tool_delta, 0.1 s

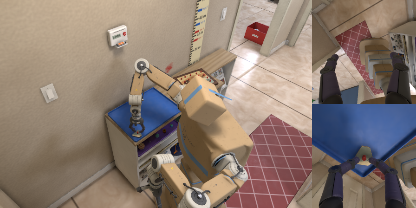R -113 1247 990, 0 100 0, 99 0 -14, 22, tips 0 -19 146, 0 20 146. L 10 1104 469, -1 100 0, -32 0 95, 126, tips 0 75 146, 0 -74 147. Base. Camera 1286, 1 70 71, 100 -1 0

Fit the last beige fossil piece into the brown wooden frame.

R500501509500500500492t500505500i500496500 B500500500
